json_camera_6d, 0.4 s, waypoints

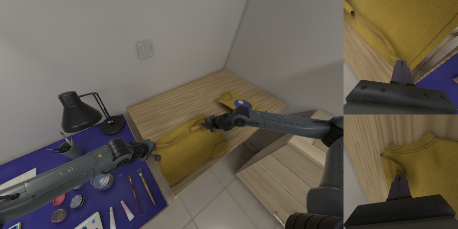R 222 66 776, -25 13 96, 47 88 1, 4. L -102 195 664, 28 20 94, -50 86 -4, 3. Base. Head -30 50. Camera 671, 0 -64 -77
{"right": {"position": [0.222, 0.066, 0.776], "rotation": [0.845, -0.457, 0.278, 0.474, 0.881, 0.006], "gripper": 0.004}, "left": {"position": [-0.102, 0.195, 0.664], "rotation": [0.817, 0.464, -0.342, -0.504, 0.863, -0.035], "gripper": 0.003}, "base": [0.000, 0.000, 0.000], "head": [-0.524, 0.871]}

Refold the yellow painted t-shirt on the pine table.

{"right": {"position": [0.222, 0.068, 0.777], "rotation": [0.846, -0.454, 0.279, 0.469, 0.883, 0.012], "gripper": 0.004}, "left": {"position": [-0.102, 0.196, 0.665], "rotation": [0.806, 0.482, -0.344, -0.522, 0.853, -0.027], "gripper": 0.003}, "base": [0.000, 0.000, 0.000], "head": [-0.524, 0.871]}
